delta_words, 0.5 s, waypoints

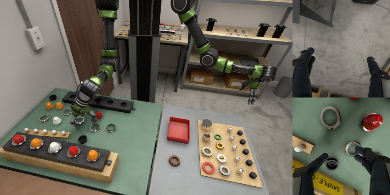R -320 700 590, 0 100 1, 86 0 51, 66, tips 0 -42 146, 12 42 146, -12 41 147. L 726 703 877, 0 100 0, -1 0 100, 126, tips 0 75 145, 12 -74 147, -12 -74 147. Camera 761, 2 65 76, 100 -3 0

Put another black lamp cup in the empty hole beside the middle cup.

R left 3 down 15 near 72 tipnear 1 cw 1 open 1t500500500i500500500m500500500 L up 1 tipaway 0
